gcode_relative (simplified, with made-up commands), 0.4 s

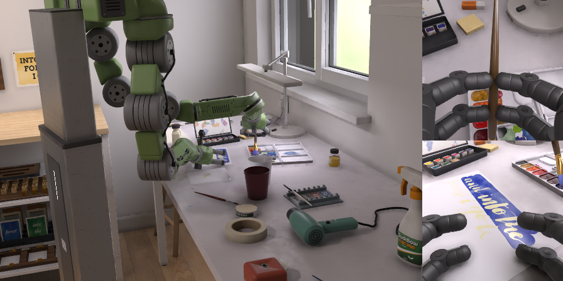R 453 139 21, 77 52 -36, 56 -83 0, 46, tips 18 -31 131, 18 31 131, -18 31 131, -18 -31 131. L 663 154 81, 48 62 -62, 79 -61 0, 1, tips 19 9 131, 18 -8 131, -18 -9 130, -18 10 130. Base. Camera -527 -1574 649, 48 84 -27, 86 -51 -5

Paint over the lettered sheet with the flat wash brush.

T1 G91 G1 X0.0 Y0.0 Z0.0 A0.0 B0.0 C0.0 S46.0
T2 G91 G1 X-4.1 Y1.7 Z0.2 A0.0 B0.0 C0.0 S0.0
